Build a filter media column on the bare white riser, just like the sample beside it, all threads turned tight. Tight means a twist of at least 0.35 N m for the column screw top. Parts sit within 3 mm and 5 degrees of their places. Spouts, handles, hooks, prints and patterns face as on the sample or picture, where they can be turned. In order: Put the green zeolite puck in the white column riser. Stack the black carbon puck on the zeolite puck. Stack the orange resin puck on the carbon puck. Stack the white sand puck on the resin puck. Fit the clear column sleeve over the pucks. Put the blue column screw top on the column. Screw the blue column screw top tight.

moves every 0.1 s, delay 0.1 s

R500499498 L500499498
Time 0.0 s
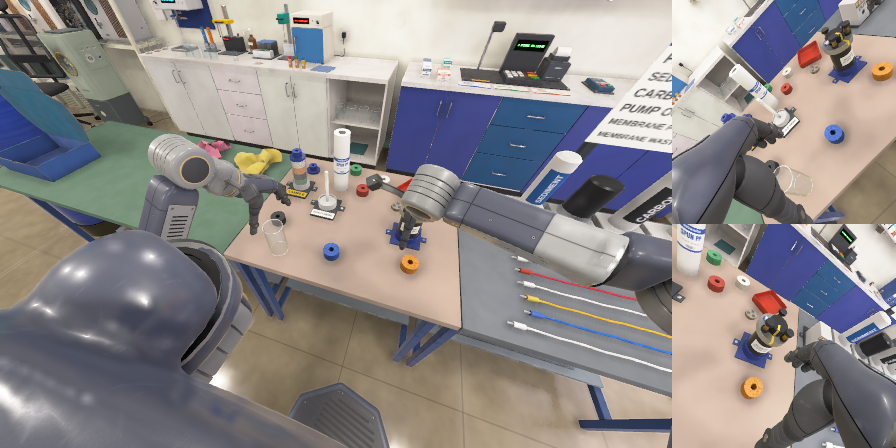C548 R547608342500600500553500585096t515488623i521606624m504606625r487607622l472604602e596553271 L459600348500600500447500415096t515512623i521394624m504394625r487393622l472396602e406606292 E532548

B502502503
B507506511
R500500500 L500500500 B515512522
B522518533
B528524544
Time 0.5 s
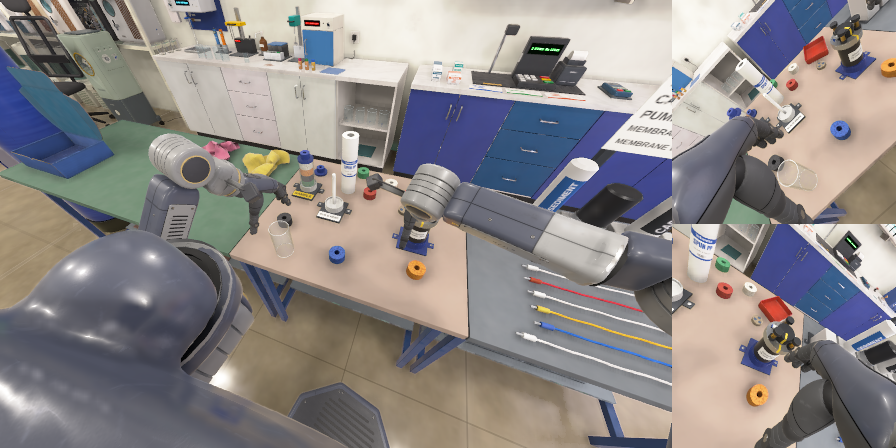C548 R547608343500600500553500585096t515488623i521606624m504606625r487607622l472604602e596553271 L459600349500600500447500415096t515512623i521394624m504394625r487393622l472396602e407606294 E532548

B534529553
B538534560
B542538566
B544541571
B546542574
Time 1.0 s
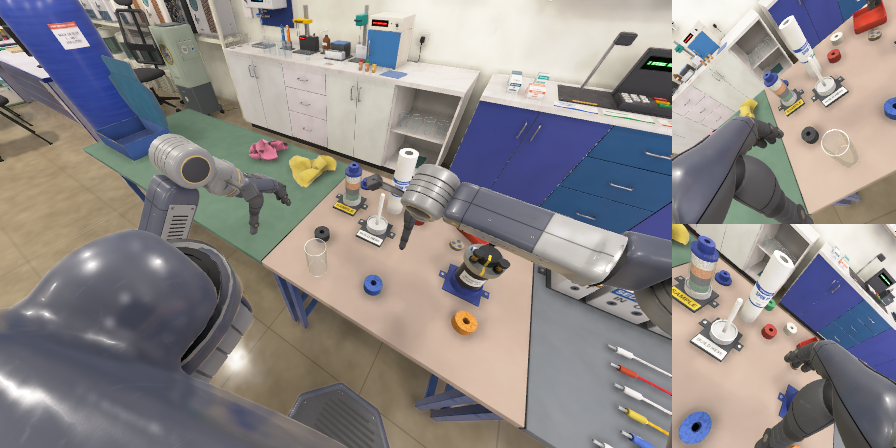C548 R547608343500600500553500585096t515488623i521606624m504606625r487607622l472604602e595553272 L459600348500600500447500415096t515512623i521394624m504394625r487393622l472396602e405606292 E532548

B547543576
B548544576
B547543575
B545541572
B542538567
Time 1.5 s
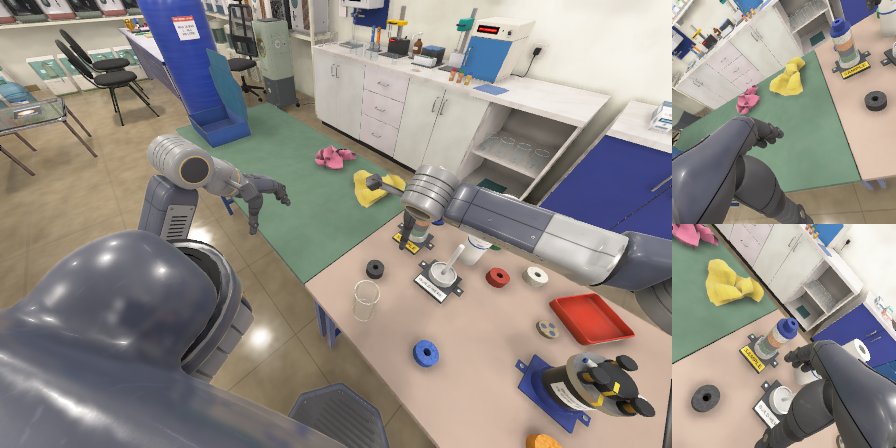C548 R546609342500600499553501585096t515488623i521606624m504606625r487607622l472604602e595553271 L458600347500600499447499415096t515512623i521394624m504394625r487393622l472396602e406606291 E532548

B538534560
B533529553
B528524545
B522519535
B516513524
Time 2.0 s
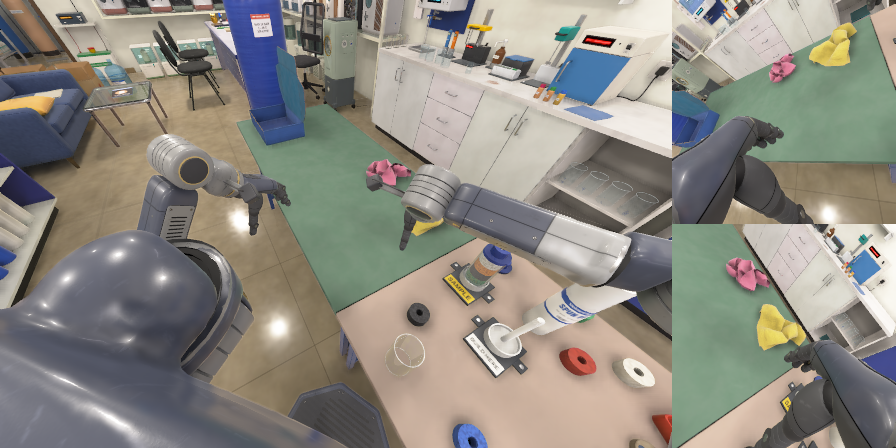C548 R547608342500600499553500585096t515488623i521606624m504606625r487607622l472604602e596553270 L459600347500600499447500415096t515512623i521394624m504394625r487393622l472396602e406606290 E532548

B509507513
hold
hold
hold
hold
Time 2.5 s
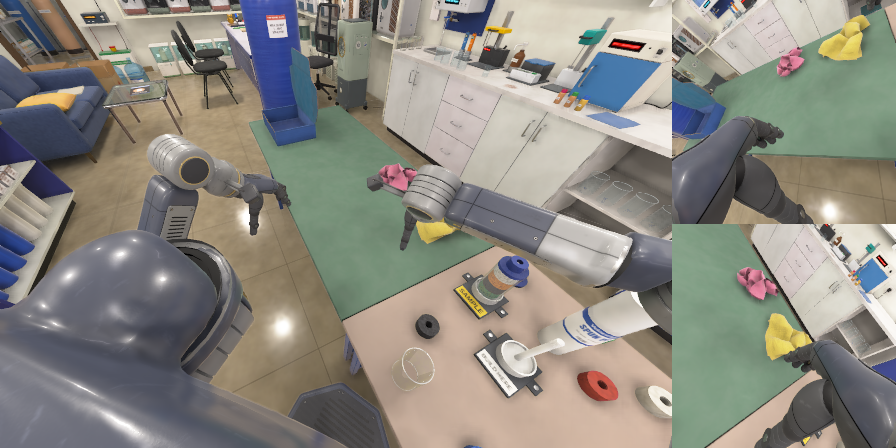C548 R547608342500600500553500585096t515488623i521606624m504606625r487607622l472604602e596553272 L459600347500600500447500415096t515512623i521394624m504394625r487393622l472396602e406606292 E532548

hold
hold
R501503499e500504500 L500503499e500503501
R501509497e501511500 L501509497e500510501
R501517497e500518500 L501516496e500518500
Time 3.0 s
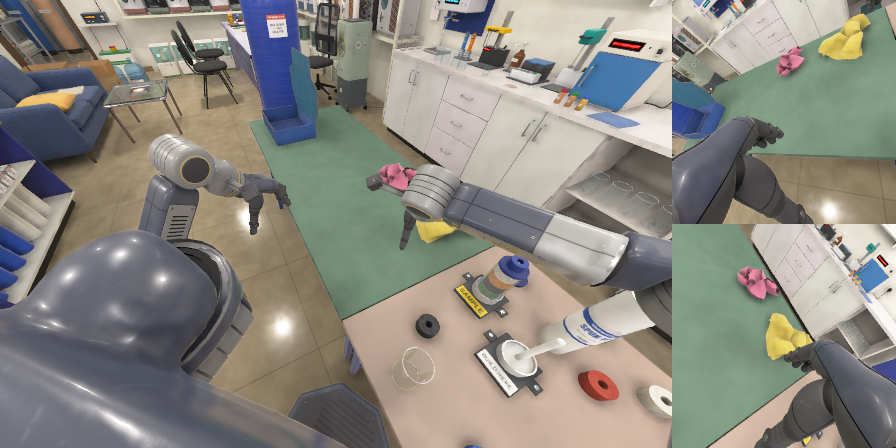C548 R547609342500600500553500585096t515488623i521606624m504606625r487607622l472604602e596552271 L459600348500600499447499415096t515512623i521394624m504394625r487393622l472396602e406606291 E532548

R501522498e500522501 L501522498e502523499
R500524499e500522501 L500524499e502524498
R500522499e499521501 L500522499e501522499
R500520498e500521500 L500520499e500521500
R501519498e500521500 L500519498e500520501
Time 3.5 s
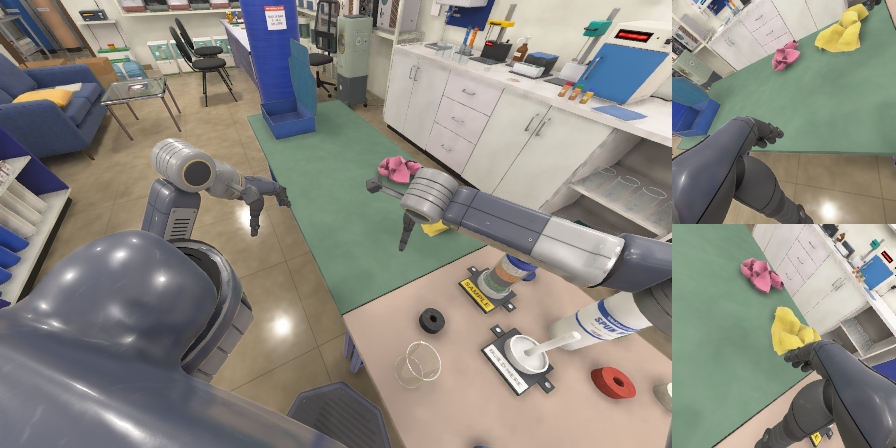C548 R547610342500600500553500585096t515488623i521606624m504606625r487607622l472604602e596554271 L459602348500600499447500415096t515512623i521394624m504394625r487393622l472396602e407608291 E532548

R501519498e500520500 L500519498e500520501
R500519498e499520500 L501519498e500519501
R500516498e499519500 L501516498e499517503
R500509499e500514500 L500509499e497511506
L500502499
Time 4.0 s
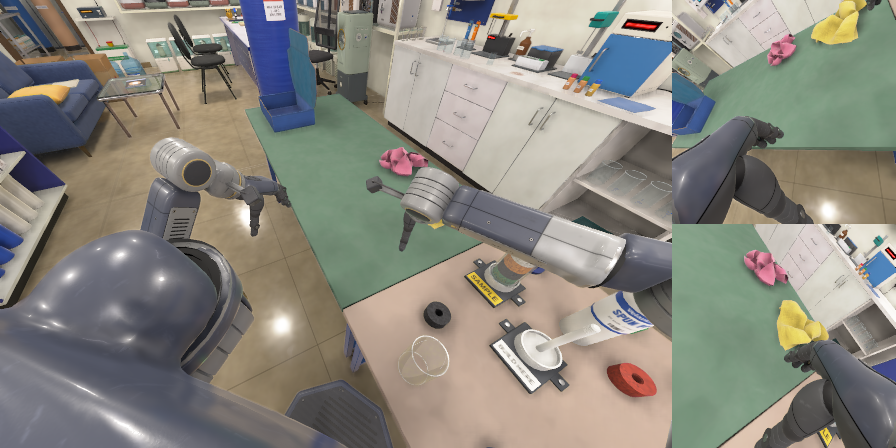C548 R547609342500600500553500585096t515488623i521606624m504606625r487607622l472604602e596553271 L459600348500600500447500415096t515512623i521394624m504394625r487393622l472396602e406606292 E532548

hold
hold
hold
hold
E493499
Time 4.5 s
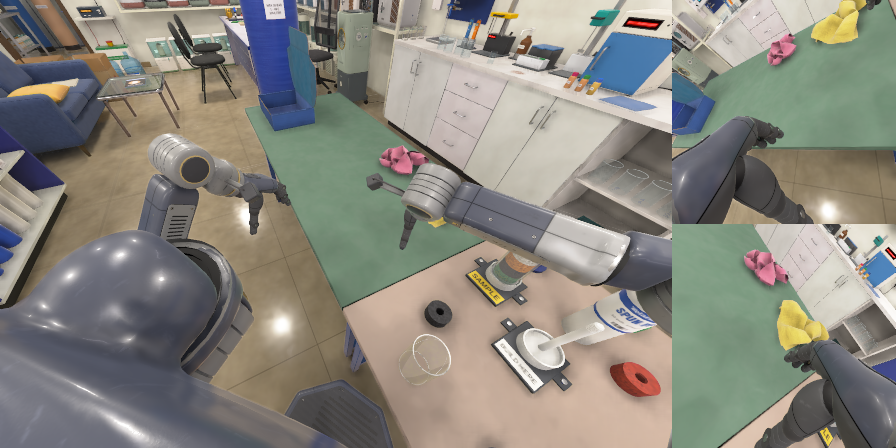C548 R547608343500600500553500585096t515488623i521606624m504606625r487607622l472604602e596553272 L459600348500600500447500415096t515512623i521394624m504394625r487393622l472396602e406606292 E532548

E471498
E439496
E411494
E399493
E408493
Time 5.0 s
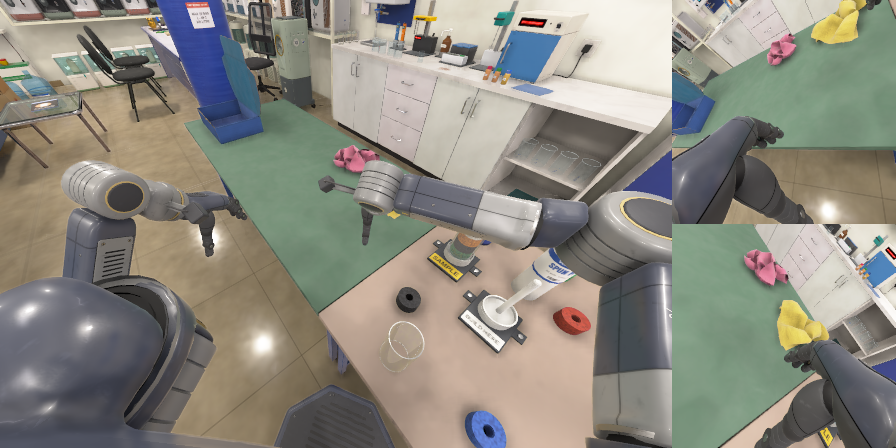C547 R515609351500600500528500596096t515488623i521606624m504606625r487607622l472604602e581553296 L429600332500600500472500404096t515512623i521394624m504394625r487393622l472396602e393607265 E516547

E436495
hold
hold
hold
hold
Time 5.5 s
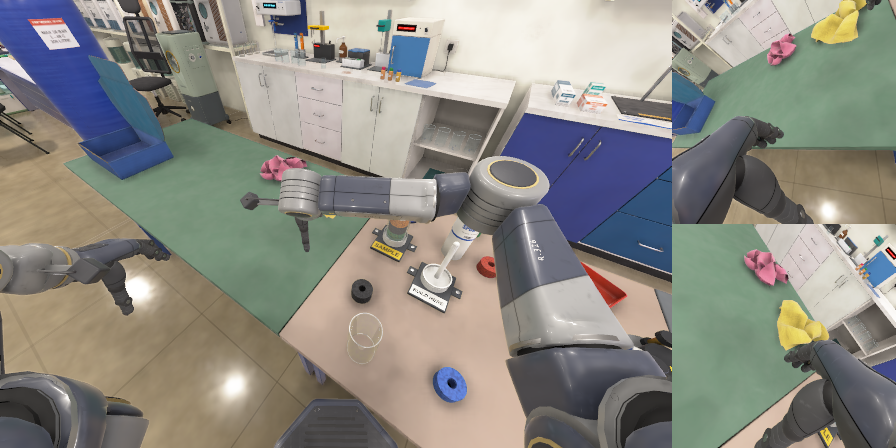C546 R481609351500600500501500600096t515488623i521606624m504606625r487607622l472604602e560553316 L404601309500600500499500400096t515512623i521394624m504394625r487393622l472396602e388607234 E500546

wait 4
Ri501500500r500487501l500497502
Ri502500500m501500500r500460494l502476507
Ri502500500m502500500r502440468l506444494
Rm502500500r503451451l507441464
Rr502478455l504465454
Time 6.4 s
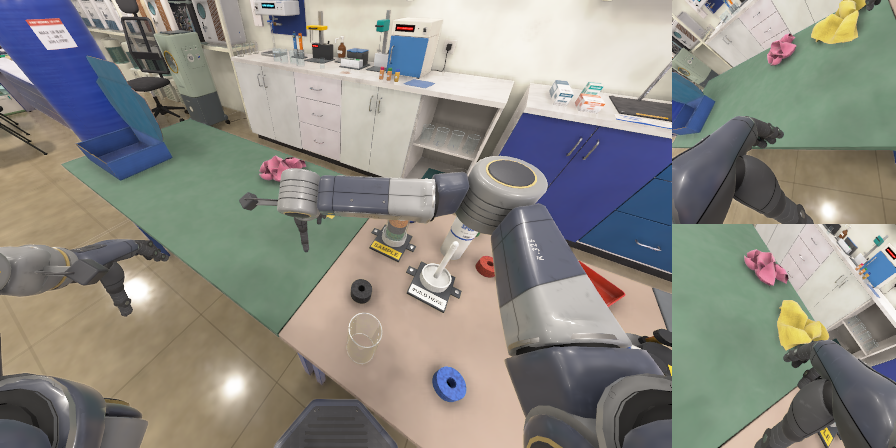C546 R481609351500600500501500600096t515488623i523605624m505606625r488550601l476558604e560553316 L403601309500600500499500400096t515512623i521394624m504394625r487393622l472396602e388607234 E500546

Rr501496477l501493469
Rl500501487
Rr500500498
hold
Rr500501499 Li501500500r500513502l500503502
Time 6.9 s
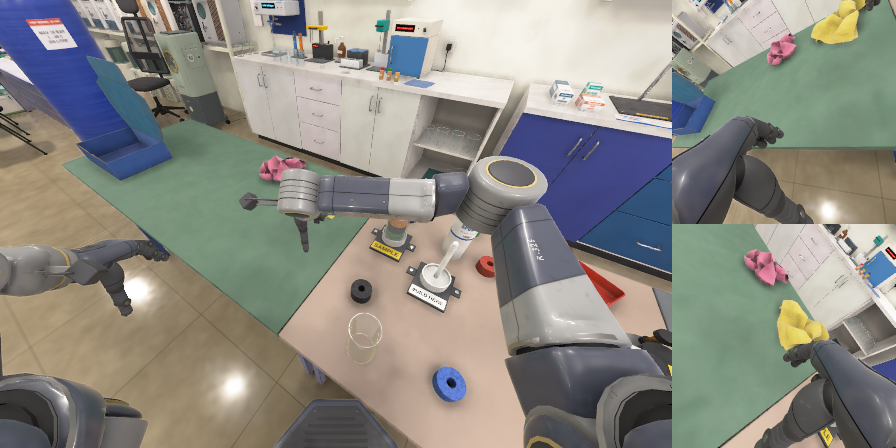C546 R481609351500600500501500600096t515488623i523606624m506606625r490540567l478539561e560553316 L403601309500600500499500400096t515512623i521394624m504394625r487393622l472396602e388607234 E500546

Li502500500m501500500r500546492l502524507
Li502500500m502500500r502560468l506556494
Lr503547450l507559464
Lr502519456l504535454
Lr501503477l501507469
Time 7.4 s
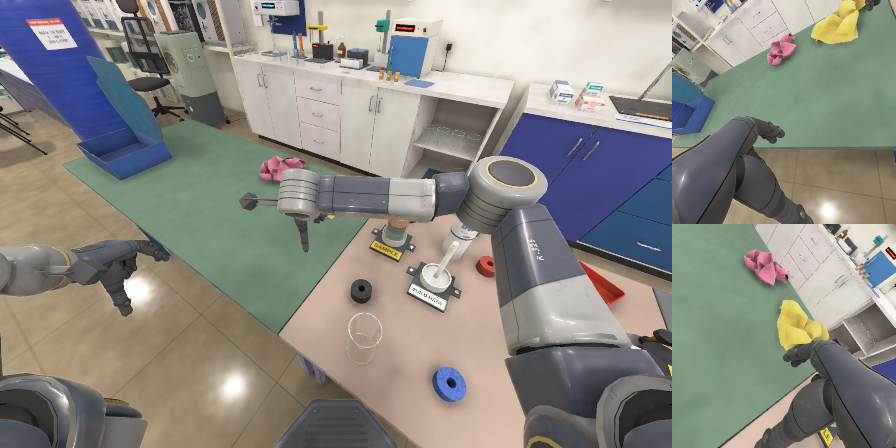C546 R481609351500600500501500600096t515488623i523606624m506606625r490540566l479539560e560553316 L403601309500600500499500400096t515512623i523394624m506394625r490460581l479460582e388607234 E500546

Ll500499487
Rt500502501i500497501m500498500 Lr500500498
R503497502t500510501i500492501m500490500 Lr500500499
R506493506500501501500m500495500
R512485515501502502500i501495500m500495500
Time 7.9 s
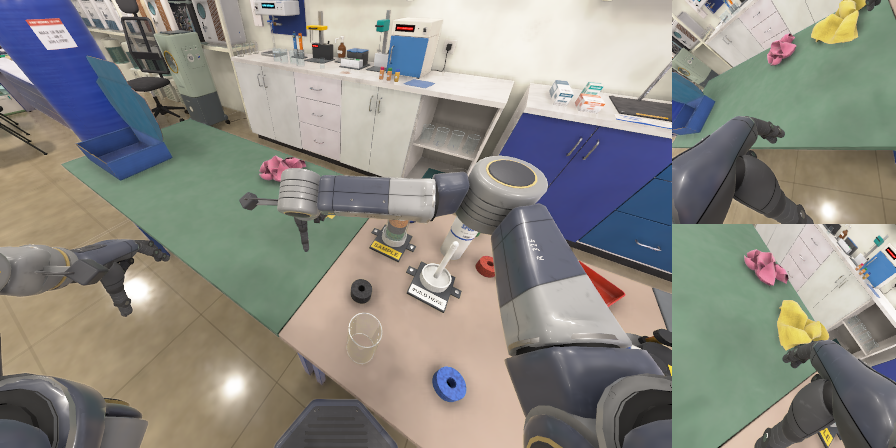C546 R481609351500600500501500600095t515492624i523601625m506602625r490540566l479539560e560553316 L403601309500600500499500400096t515512623i523394624m506394625r490460566l478461560e388607234 E500546

R519478524502504503500t500505501i500498500m500497500l500500499
R525474530502505504500t500500501i500499500
R529473532502505504500t500499500
R532473532502505505500
R534473532502505505500
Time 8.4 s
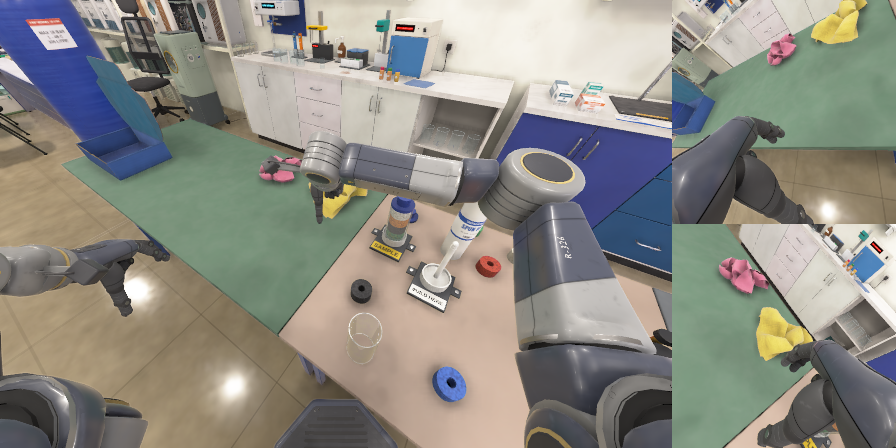C546 R493596367494600503509498600083t515498625i523596625m506597625r490540566l478539559e571548313 L403601309500600500499500400096t515512623i523394624m506394625r490460566l478461560e388607234 E500546

R535474531502506505500
R537475530502506505500
R539476528503506505500e517500494
R541478527503507505500
R543480525503507506500
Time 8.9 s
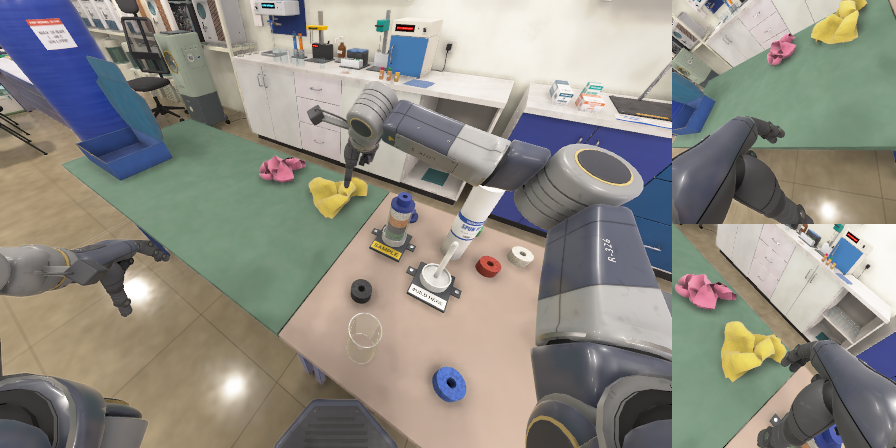C546 R513582384485598508520495598084t515497624i523596625m506597625r490540566l478539559e581547309 L403601309500600500499500400096t515512623i523394624m506394625r490460566l478461560e388607234 E500546

R545480523503507506500
R546482521503507506500
R548485519503507506500
R549488517502507506500
R550490515503507506500
